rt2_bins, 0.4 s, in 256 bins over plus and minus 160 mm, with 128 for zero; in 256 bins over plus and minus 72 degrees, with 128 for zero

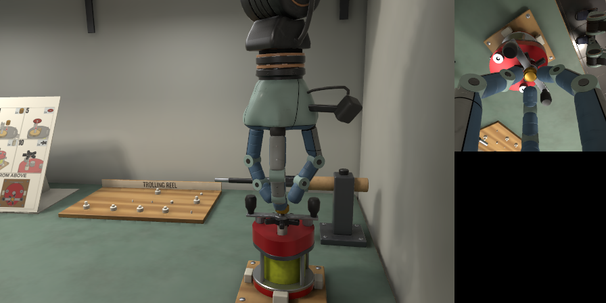R 416 -209 154, 1 -1 -100, -71 71 -1, 19, tips 0 -18 146, 15 9 147, -15 9 146. Base. Camera -31 -373 309, 86 47 -20, 47 -88 -3

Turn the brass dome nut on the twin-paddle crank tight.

0 128 128 127 128 128 128 239 128 133 128 125 126 128 131 126 128 128 128 128
